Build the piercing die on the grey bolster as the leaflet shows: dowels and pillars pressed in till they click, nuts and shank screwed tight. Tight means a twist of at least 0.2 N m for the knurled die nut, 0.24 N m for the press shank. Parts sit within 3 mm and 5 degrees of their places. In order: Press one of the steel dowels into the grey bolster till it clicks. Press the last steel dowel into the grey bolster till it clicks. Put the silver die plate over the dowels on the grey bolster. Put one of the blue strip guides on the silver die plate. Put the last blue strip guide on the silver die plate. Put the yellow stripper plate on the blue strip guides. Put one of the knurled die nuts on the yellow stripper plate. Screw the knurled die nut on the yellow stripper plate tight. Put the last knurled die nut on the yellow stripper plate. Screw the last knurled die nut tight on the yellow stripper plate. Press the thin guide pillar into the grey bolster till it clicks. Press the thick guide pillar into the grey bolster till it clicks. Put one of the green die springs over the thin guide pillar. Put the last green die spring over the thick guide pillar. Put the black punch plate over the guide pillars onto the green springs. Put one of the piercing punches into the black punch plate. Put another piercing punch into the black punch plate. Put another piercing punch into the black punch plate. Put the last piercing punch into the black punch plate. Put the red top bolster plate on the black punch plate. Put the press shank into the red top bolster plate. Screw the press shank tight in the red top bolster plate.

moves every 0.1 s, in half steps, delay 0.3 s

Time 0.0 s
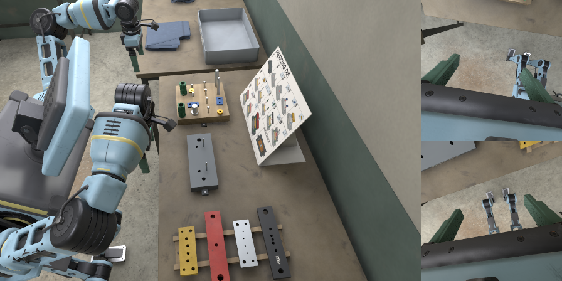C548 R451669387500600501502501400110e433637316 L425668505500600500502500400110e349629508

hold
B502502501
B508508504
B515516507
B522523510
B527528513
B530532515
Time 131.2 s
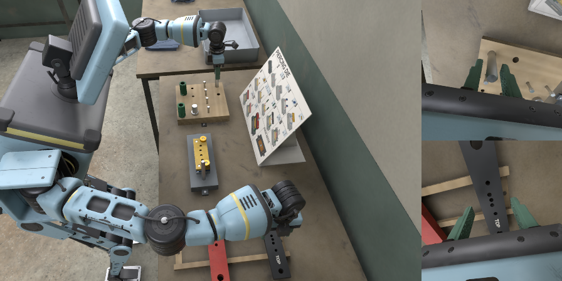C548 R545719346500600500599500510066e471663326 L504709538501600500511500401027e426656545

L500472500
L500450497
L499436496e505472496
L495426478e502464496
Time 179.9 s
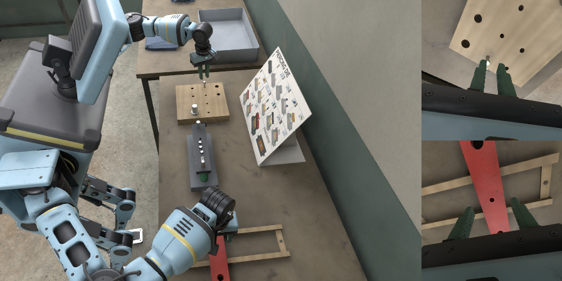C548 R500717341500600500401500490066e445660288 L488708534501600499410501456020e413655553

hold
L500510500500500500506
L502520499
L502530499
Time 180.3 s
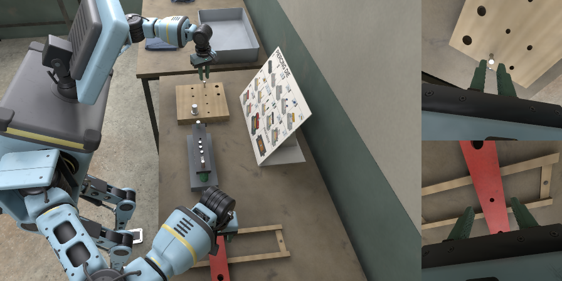C548 R500717341500600500401500490066e445660288 L488711536501600500410501456020e412656553

L502530499
L500520500
hold
L500500500
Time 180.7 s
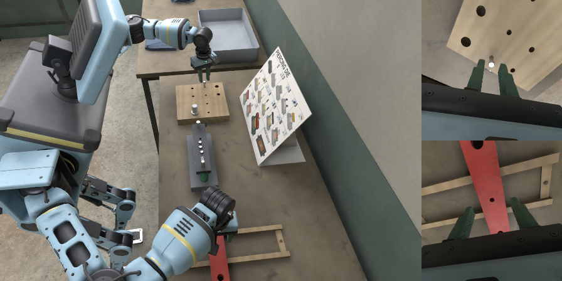C548 R500717341500600500401500490066e445660288 L489715536501600500410501456026e412657553

hold
L500500500500500500474
hold
hold
hold
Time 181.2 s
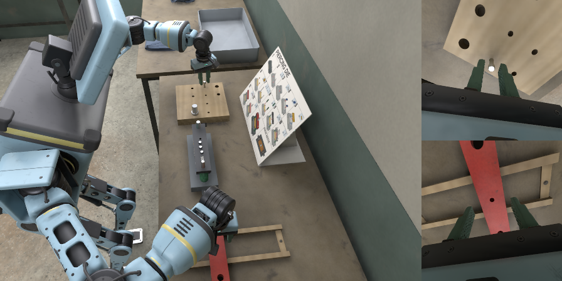C548 R500717341500600500401500490066e445660288 L489717536501600499410501456026e412658553

L500498500
L500482500
L500462500
L500446497
L499438490e502474499
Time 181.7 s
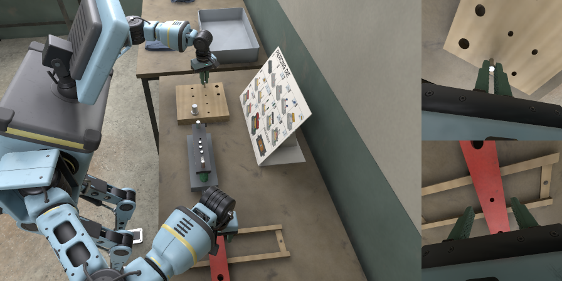C548 R500717341500600500401500490066e445660288 L489717536501600499410501456010e412658553

L501430460500502500500
L499428428501504502500
L499442399501506502500
L499462383500504500500
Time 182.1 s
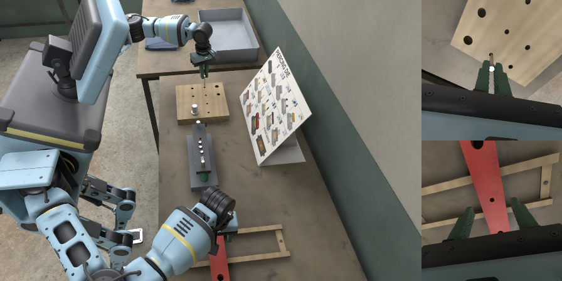C548 R501717341500600500401500490066e445660288 L489707535501600499410501456010e412655553

L499472378500506500500e542478472
L498474376498506501500e545472467
L496474375497508500500
L496476375498508501500
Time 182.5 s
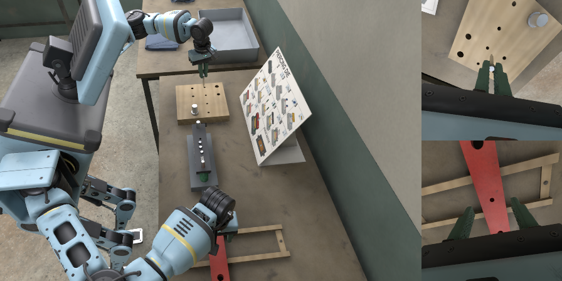C548 R500717341500600500401500490066e445661288 L488695516501600500409501459010e418650549

L498472376500508500500
L498474376500506500500e558472438
L499474375499506498500
L498474376497506500500
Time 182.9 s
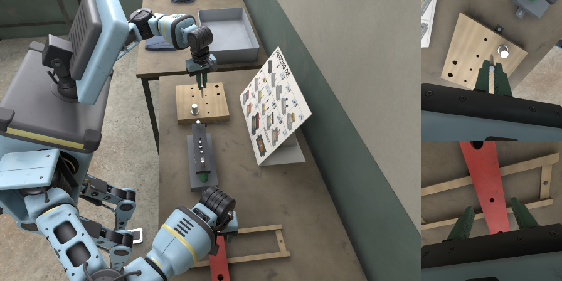C548 R500717341500600500401500490066e445660288 L487689489501600500407501464010e430645541

L498474376497506500500
L499482381500506500500e547478416
L499504393500506500500e539486422
L499528415e531504440
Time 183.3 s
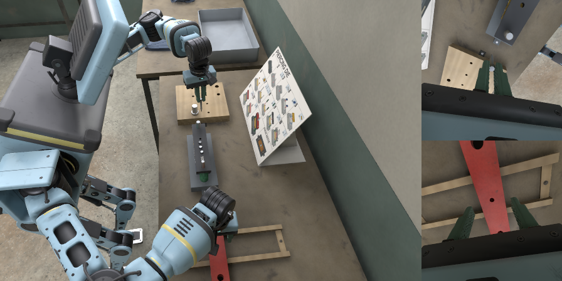C548 R500717341500600500401500490066e445660288 L486683462501600499405501468010e442640526

L499546449e520518468
L499548477
L499530496
L500512500
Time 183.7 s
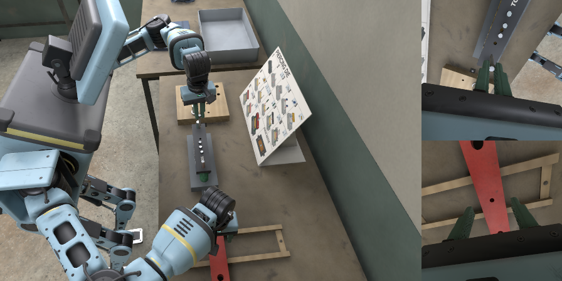C548 R500717341500600500401500490066e445660288 L485684440501600499404500471010e451637509

L500500500
hold
L500500500
L501508502
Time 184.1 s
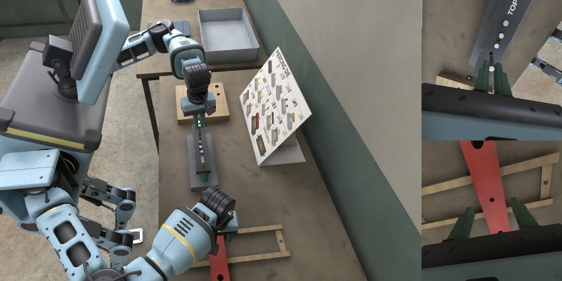C548 R500717341500600500401500490066e445660288 L485691437501600499404500471010e453641508

L501514502
L500520500
L500522500
L500524500
L500524500
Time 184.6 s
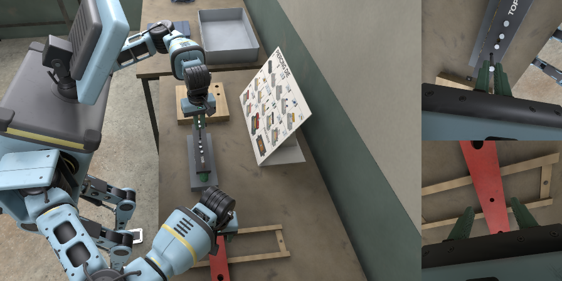C548 R500717341500600500401500490066e445660288 L485692437501600499404500472010e453641508

L500524500
L500526500
L500526500
L500526500
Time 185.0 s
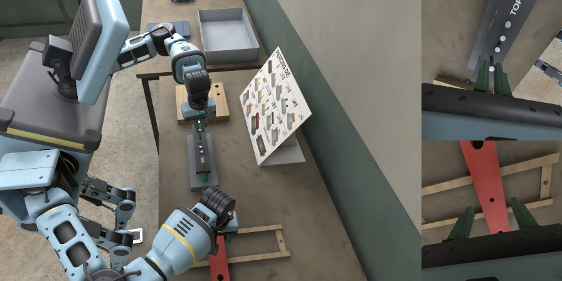C548 R500717341500600500401500490066e445660288 L485697437501600499404500472010e453644508

L500524500
L500524500
L500518500e500500500
L500512500e500500500
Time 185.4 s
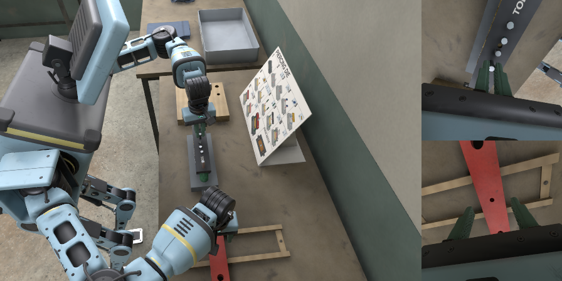C548 R500717341500600500401500490066e445660288 L485703437501600499404500472010e454647508

L500504500
hold
hold
hold
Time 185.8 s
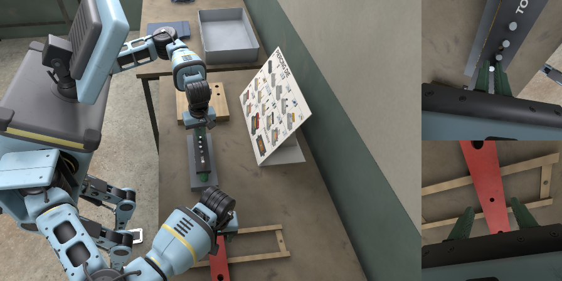C548 R501717341500600500401500490066e445660288 L485706437501600499404500472010e454648508

R500526500
R500550500
R498558501
R498550501
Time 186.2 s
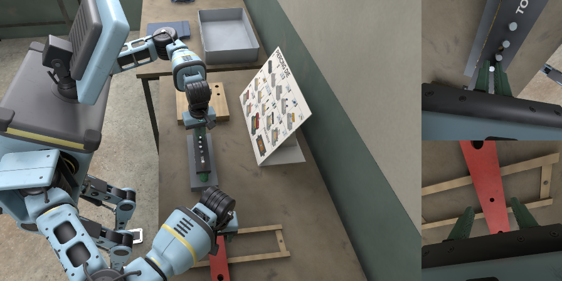C548 R500717341500600500401500490066e445660288 L485707437501600499404500472010e454649508

R499530498
R500510500
R500500500
hold
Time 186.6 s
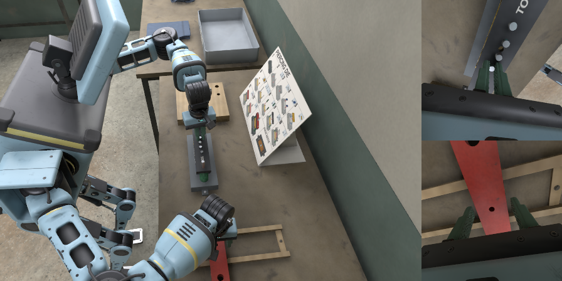C548 R500728342500600500401500490066e446664289 L485707437501600499404500472010e454649508

R500500500500500500460 L500502500500500500510
R500500500500500500460
R500496503500498500460 L500494500
R498472513500488500490 L500462506500498500500
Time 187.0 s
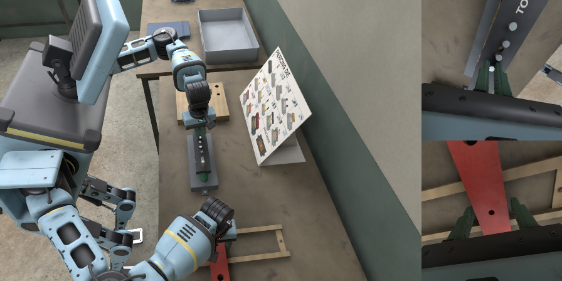C548 R500729341500600500401500490066e446665289 L485707437501600499404500472010e454649508

R495446528500472500490 L497434515500488500500
R494422558500450497490e525468521 L491434555500462500500e476462543
R489410580502434499500 L483456595500434500500e455470574
R488420588500426500500 L482488618500414500500e445492590
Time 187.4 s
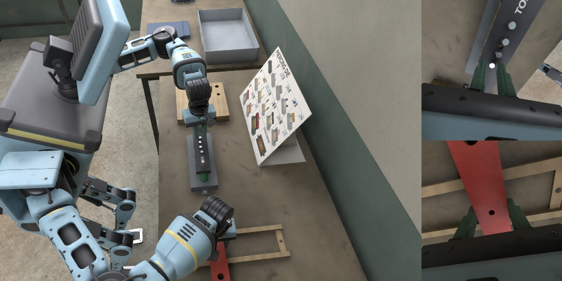C548 R500727343499600499401499484052e446665289 L486702437501600499405500470020e454647509

R489436583500426500500 L481516620500404500500e440506590
R488450576500426500500 L481528620500400500500e433512588
R488452570502426499500 L482528618500402500500e432516578
R487450568502424499500 L481530610501414502500e433520570
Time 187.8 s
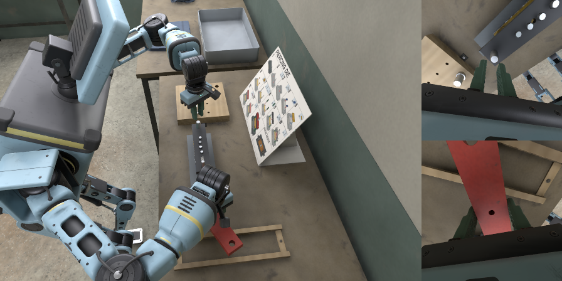C548 R498713359500600499421499438052e452659295 L483695457501600499432500427020e445642522

R489454567500424500500 L483534598500430503500e440522556
R489456564500426500500 L490538572500454500500e457522539
R490458563500426500500 L493538545500474500500e474518525
R490454563502426499500 L496526519500488500500e491510511
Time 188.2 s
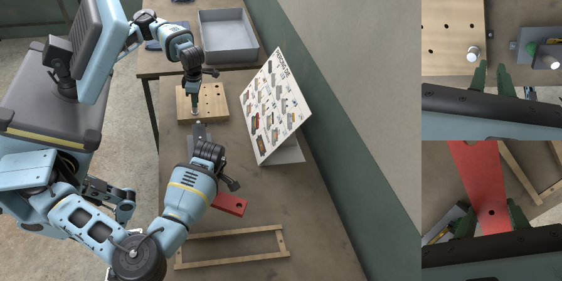C548 R496705374500600500468500405052e460655305 L479702481501600500493500400020e431645540

R488458563500426500500
R489454562500426500500 L498498501
R489456564500426500500
R489456567502426499500
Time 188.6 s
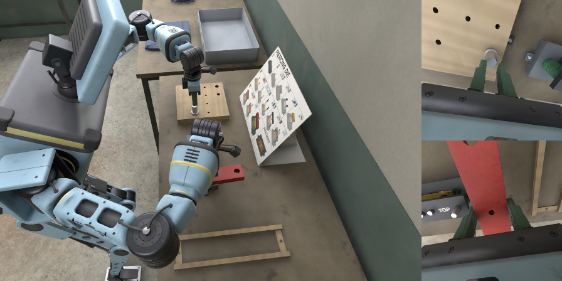C548 R494698388500600500524500403052e466652315 L478708490501600499511499401020e424649546

R487454568502426499500
R488452570500426500500e513476565
R486452577500426500500e511476572
R486456585502426499500e509478582
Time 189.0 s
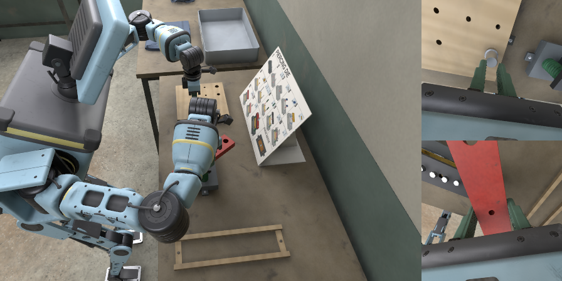C548 R492690402500600500573500431052e471650328 L478708490501600499511499401020e424649546

R484466589502426499500e506484584
R487506574502438499500e503500566
R490550550500456500500e504526539
R495564522500478500500e504536515
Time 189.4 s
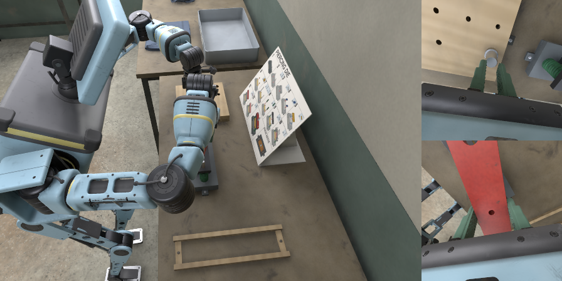C548 R489683419500600500598500482052e473646344 L478708490501600499511499401020e424649546

R498550504500494500500e503530497
R497524497e502514496
R497502497e500502497
Re499492498
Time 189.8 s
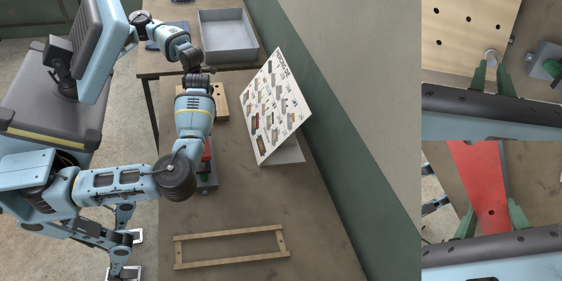C548 R488694429500600501599500510052e474650354 L479708490501600499511499401020e424649546

hold
R499492498
R499498498
R498504501499498498500
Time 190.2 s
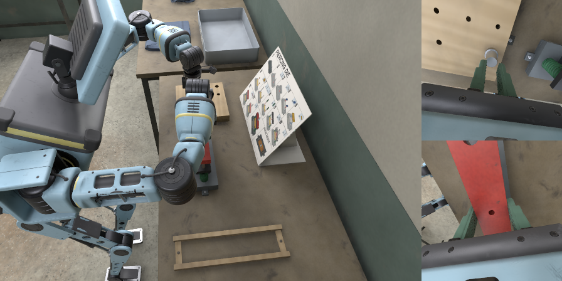C548 R487696428500600500600500510052e475652353 L478708490501600499511499401020e424649546

R498508501
R497510500
R499512498
R499514498
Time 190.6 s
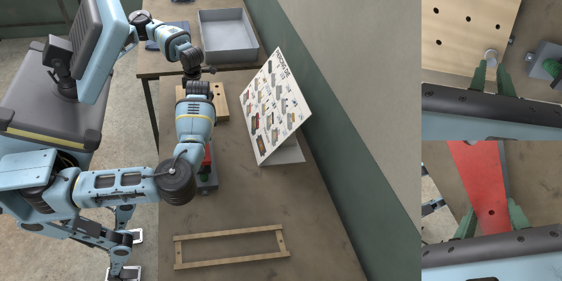C548 R488699428500600500599500511052e475653353 L478708490501600499511499401020e424649546

R498512501
R498510501
R498502501
R499494498
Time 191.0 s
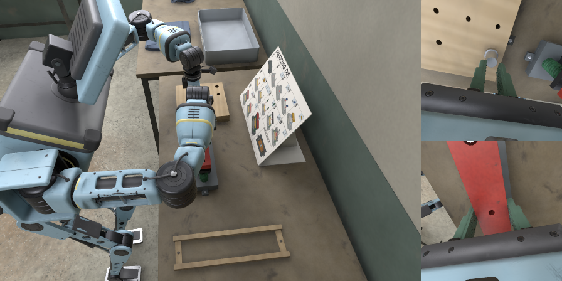C548 R488704428500600500599500510052e475656353 L478708490501600499511499401020e424649546

R499490498
hold
hold
L499510498500500500519
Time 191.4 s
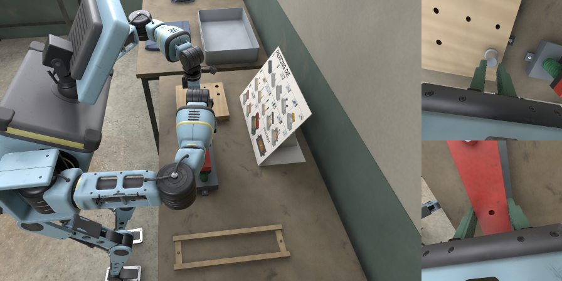C548 R488706428500600500599500510052e475658353 L478708490501600499511499401020e424649546

L497520500
L497528500
L497532500
L497540500
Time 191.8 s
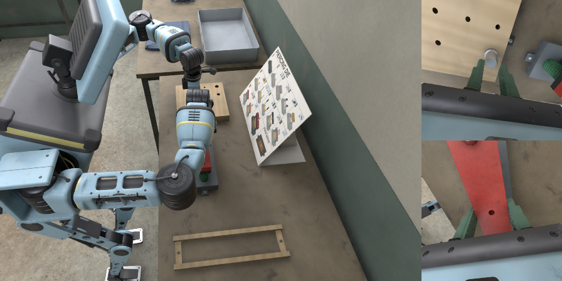C548 R488706428500600500599500510052e475658353 L478709490501600499511499401034e424650546

L498542501
L498528501
hold
hold
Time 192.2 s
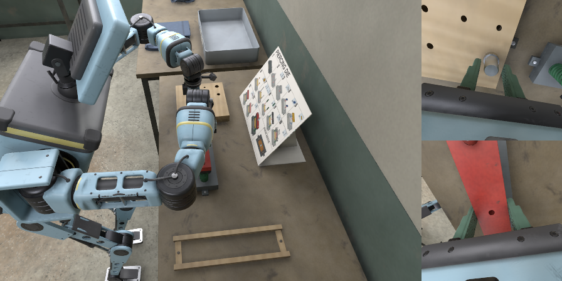C548 R488706428500600500599500510052e475658353 L478717490501600499511499401039e424653546

hold
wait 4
R498500501500500500510 L499498498501500502461
R498500501500500500508
hold
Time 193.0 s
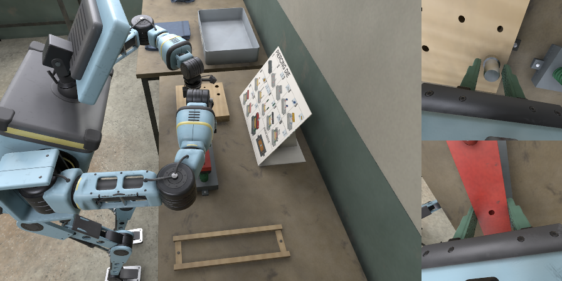C548 R488706428500600500599500510052e475658353 L478719490501600499511499401039e425654546

hold
hold
hold
R500484497 L500490500
